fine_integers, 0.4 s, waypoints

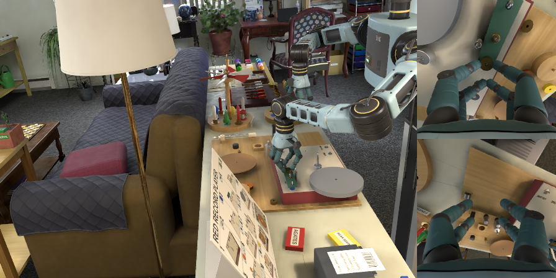R 341 -199 182, 0 0 -100, -35 94 0, 45, tips 18 -30 131, 19 31 131, -19 30 131, -19 -31 131. L 458 157 96, 0 -1 -100, 94 34 0, 17, tips 18 16 130, 19 -17 130, -19 -6 127, -19 6 127. Base. Camera 638 1358 772, 6 -91 -42, -100 -2 -10
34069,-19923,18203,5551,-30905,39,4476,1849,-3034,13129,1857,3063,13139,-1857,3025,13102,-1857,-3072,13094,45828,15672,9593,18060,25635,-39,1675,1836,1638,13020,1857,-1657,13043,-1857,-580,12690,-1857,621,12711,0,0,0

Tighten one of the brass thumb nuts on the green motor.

34092,-19905,18202,5549,-30908,30,4469,1849,-2993,13127,1857,3021,13133,-1857,3021,13115,-1857,-3033,13129,45027,15568,9746,23384,20950,-148,1908,1837,1864,13016,1857,-1886,13052,-1857,-803,12696,-1857,854,12719,71,2,-3
